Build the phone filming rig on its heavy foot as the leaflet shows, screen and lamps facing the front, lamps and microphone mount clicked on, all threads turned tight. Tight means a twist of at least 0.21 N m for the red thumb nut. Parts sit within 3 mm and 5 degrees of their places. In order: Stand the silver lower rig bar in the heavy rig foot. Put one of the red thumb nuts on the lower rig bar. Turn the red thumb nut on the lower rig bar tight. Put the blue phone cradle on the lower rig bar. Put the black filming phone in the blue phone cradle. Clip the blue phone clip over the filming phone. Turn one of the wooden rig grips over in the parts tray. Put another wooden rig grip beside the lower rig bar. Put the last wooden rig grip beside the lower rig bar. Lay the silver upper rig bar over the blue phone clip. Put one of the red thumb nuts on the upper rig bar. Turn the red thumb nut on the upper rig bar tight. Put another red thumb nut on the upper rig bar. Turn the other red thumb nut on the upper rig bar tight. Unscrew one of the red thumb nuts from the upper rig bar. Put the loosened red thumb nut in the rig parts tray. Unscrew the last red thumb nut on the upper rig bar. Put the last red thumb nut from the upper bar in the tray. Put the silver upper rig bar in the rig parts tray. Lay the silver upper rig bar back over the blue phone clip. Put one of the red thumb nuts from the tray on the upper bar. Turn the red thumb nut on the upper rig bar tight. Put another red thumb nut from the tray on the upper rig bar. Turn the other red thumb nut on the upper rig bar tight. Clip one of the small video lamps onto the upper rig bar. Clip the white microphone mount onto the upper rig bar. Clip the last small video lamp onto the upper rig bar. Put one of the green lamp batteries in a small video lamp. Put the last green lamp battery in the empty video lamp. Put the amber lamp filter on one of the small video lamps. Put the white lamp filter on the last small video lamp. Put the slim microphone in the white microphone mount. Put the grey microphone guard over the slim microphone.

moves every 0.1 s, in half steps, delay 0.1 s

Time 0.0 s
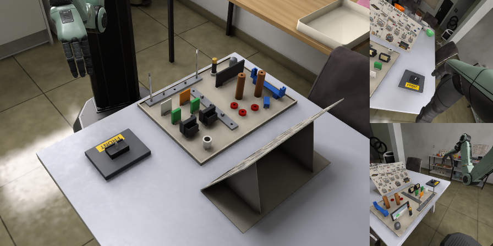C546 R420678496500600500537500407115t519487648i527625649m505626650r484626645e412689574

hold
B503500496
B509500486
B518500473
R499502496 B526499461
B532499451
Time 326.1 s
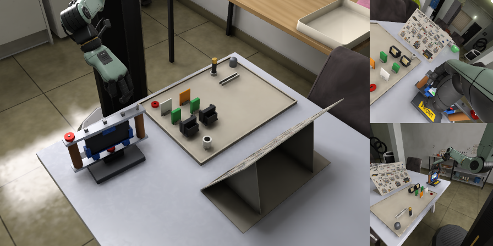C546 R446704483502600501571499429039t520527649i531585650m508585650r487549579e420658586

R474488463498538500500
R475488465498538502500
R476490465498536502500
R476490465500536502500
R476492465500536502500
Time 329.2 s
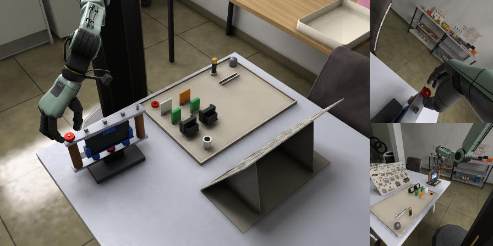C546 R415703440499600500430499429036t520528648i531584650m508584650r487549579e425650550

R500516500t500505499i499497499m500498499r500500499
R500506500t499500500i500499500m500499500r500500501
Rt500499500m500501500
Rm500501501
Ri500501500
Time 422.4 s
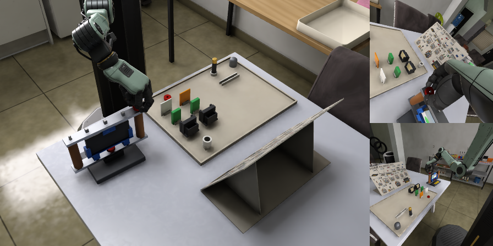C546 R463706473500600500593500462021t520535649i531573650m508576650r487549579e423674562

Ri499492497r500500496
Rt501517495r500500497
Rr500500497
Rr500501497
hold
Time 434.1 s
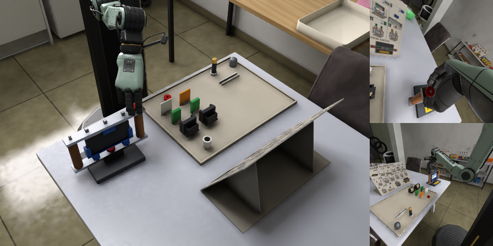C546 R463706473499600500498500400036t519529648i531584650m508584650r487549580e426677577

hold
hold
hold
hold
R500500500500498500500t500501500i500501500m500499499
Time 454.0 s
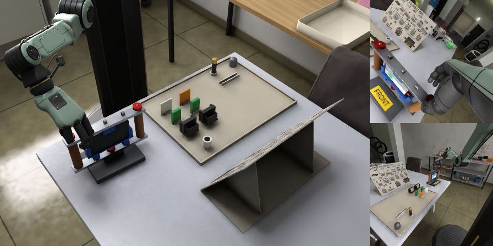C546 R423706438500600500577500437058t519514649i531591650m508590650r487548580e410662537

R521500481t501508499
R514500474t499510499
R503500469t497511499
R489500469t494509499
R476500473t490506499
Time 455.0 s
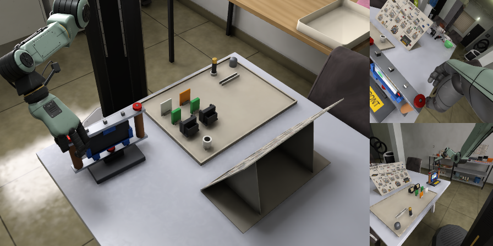C546 R420706431500600500577500437042t514529647i531591650m508590650r487548580e409657530

R499502531t504489501
R501502530t506493501
R488500528t508497501
R479500523t505501501
R485500510t502504500
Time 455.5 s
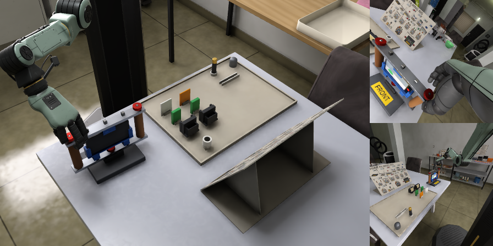C546 R417706439500600500577500437055t519517649i531591650m508590650r487548580e409661536

Rt500504500
hold
Rt500502500
R506500497
R516498487
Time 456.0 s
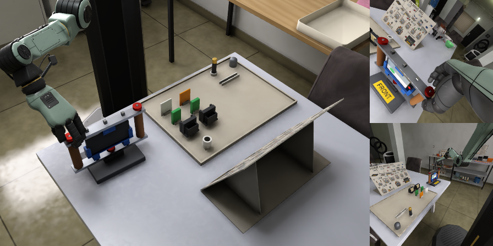C546 R416706439500600500577500437051t520521649i531591650m508590650r487548580e408662537

R524498484500500502500
R528498496
R529498506
R531498501
R529500492t501507499
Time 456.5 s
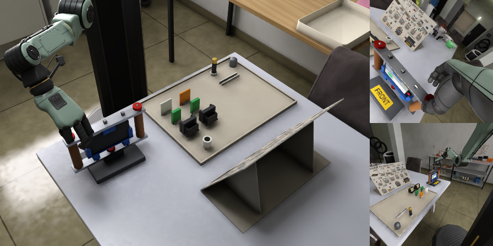C546 R422705438499600501577501437056t519516649i531591650m508590650r487548580e410662536

R523500478t500509499
R516500469t499510499
R501500467t496509499
R487500470t492508499
R476500473t489504499
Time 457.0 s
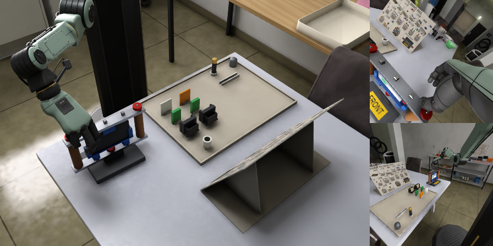C546 R427706433500600501577501436046t527526648i531591650m508590650r487548580e412659532

R469500484t490499499
R465500499t493495500
R469500511t496492501
R477502522t499490502
R486502530t501489502
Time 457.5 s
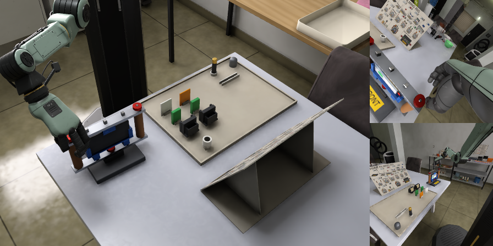C546 R420705431500600500577500437042t514529647i531591650m508590650r487548580e409657530

R499502533t504489501
R510504529t506492501
R522502523t508496501
R528502514t507501501
R528500500t505503500
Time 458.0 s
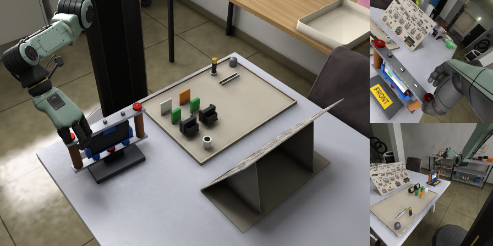C546 R421706438500600500577500437057t518515649i531591650m508590650r487548580e410661536

R524500488t503506500
R519500479t501507499
R512500472t499509499
R499500468t496510499
R485500470t492508499
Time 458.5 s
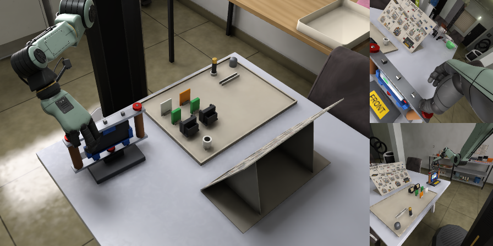C546 R427706434500600501577501436053t529518649i531591650m508590650r487548580e412660533

R474500476t490505500
R465500485t488499500
R462500500t490495501
R468502513t492491501
R480502525t496489501
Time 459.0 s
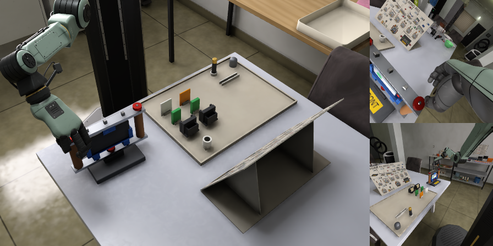C546 R421706430500600500577501436041t516531647i531591650m508590650r487548580e410657529

R491502532t500489501
R501500530t504492501
R502500528t506495501
R487500524t507499501
R478502517t504502500
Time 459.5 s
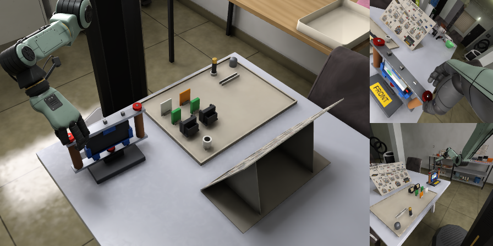C546 R419706438500600500577500437054t516517649i531591650m508590650r487548580e409661535

R485500508t502504500
hold
hold
hold
R500500500500470500500t500503500i500498500m500497500
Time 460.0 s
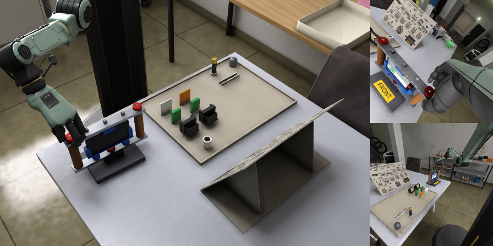C546 R416706439500600500577500437051t519521649i531591650m508590650r487548580e408662537

R498500500500442500500t500506500i500495500m500495500
R497498496500432500500m500495500
R500500498502436500500t500505500i500495500m500496500
R500498500502462500500t500503499i500499500m500499500r500500499
R500496500500488500500t500507498i500497499m500497499r500501497
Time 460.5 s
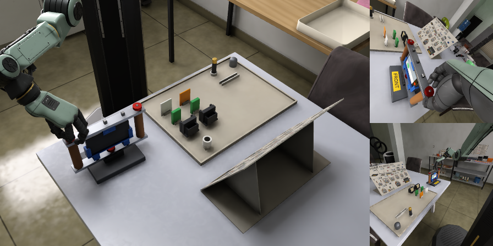C546 R416706439500600500598501482038t520527649i531585650m508584650r487548580e405652524

Rt500501500i500499500m500499500r500501500
Rt500503500i500498500m500498500r499500500
Rt500506499i500497500m500497499r500500497
R500502500t500498500i500501500m500501500r500499501
R500502500
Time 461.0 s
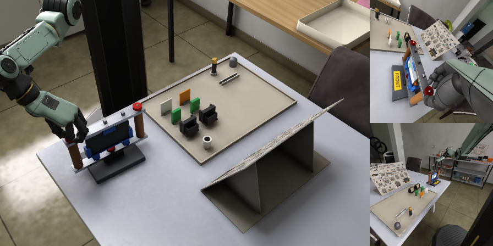C546 R416706439499600500599501484029t520534648i531582649m508581649r486549577e404650522

R500502500t500495501r500500503
R500502500
hold
hold
R500500502t500502500i500501500
Rt500506499i500499500m500498500r500500499
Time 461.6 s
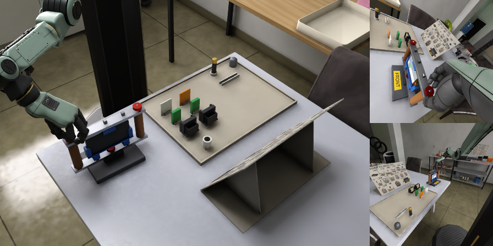C546 R416706439499600500599501484037t519528649i531584650m508584650r486548580e404650522

Rt500501500i500500501m500499500r500500499
Rt500501500i500500501
Rt500498500i500499500r500500501
R500500500
Ri500498499
Ri500499500
R500498500
hold
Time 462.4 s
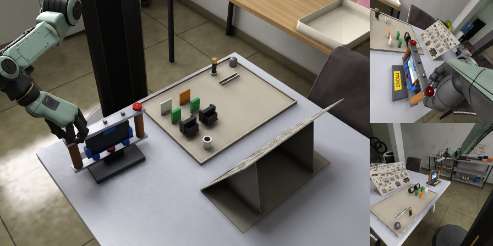C546 R416706439499600500599501484034t519530648i531582650m508583650r486548580e405650523

R500498500
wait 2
Rt500501500i500498500m500499500
Rt500504500i500495500m500496500
Ri500495500
Rt500504500i500495500m500496500
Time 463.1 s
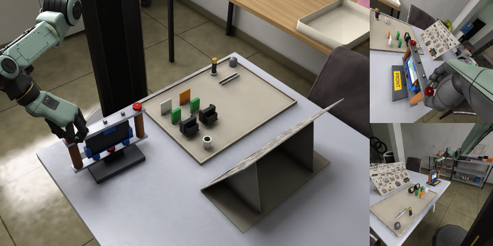C546 R416706439499600500599501484028t519532648i531579650m508580650r486548580e405650523

Rt500503500i500495500m500496500
Rt500500501i500495500m500496500
Rt500498500i500499500m500499500
Rt501509498i499496499m500497499r500500498
Rt502519495i498491497m500493497r500500496
Rt502525492i498488495m500489495
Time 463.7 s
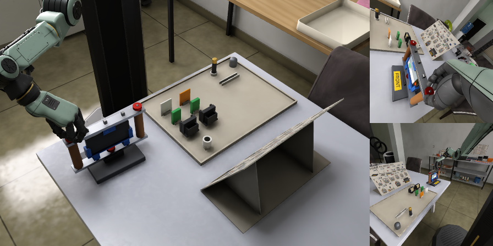C546 R416706439499600500599501484021t520535648i531574650m508576650r486549579e405650523

Ri498488495r500500496
Rt502524492i498487495m499488495r500500497
Ri498487496r500500497
Rr500501497
hold
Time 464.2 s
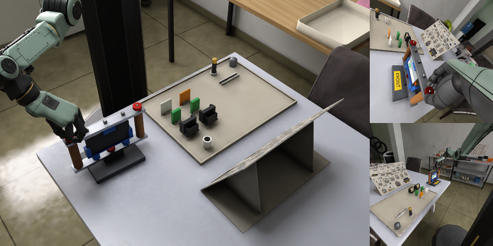C546 R416706439499600500599501484019t520536648i530573650m508575649r487549573e405650523

R500498500500504498500r500501497
R500498500500530498500
R500500500500560500500r500501497
R500500500500574500500
R500500500498576500500
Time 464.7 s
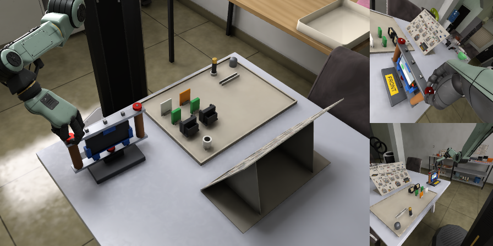C546 R416706439500600501589500455019t520536648i531573650m508575649r486550569e406656529

R500500500498574500500r500501499
R500500500500574500500
R500500500500572500500
R500498500500568502500
R500498500498550502500
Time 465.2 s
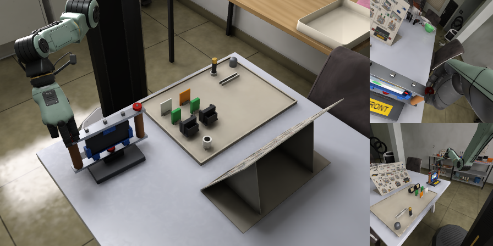C546 R416706439501600501538500408019t519536648i531573650m508576649r486552568e412668547

R500498500498524500500
R498498500
hold
hold
R498498500500526500500
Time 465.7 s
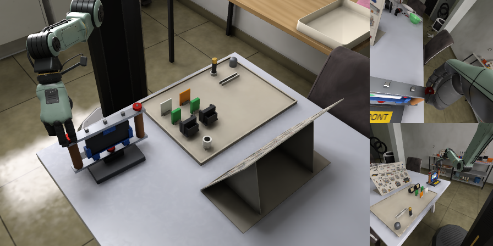C546 R416706439500600500522500402019t518536648i531573650m508576649r486552568e415670551

R498498500500554500500
R498498500500564502500
R498498500500566502500
R498498502500566500500
R498498500500552500500
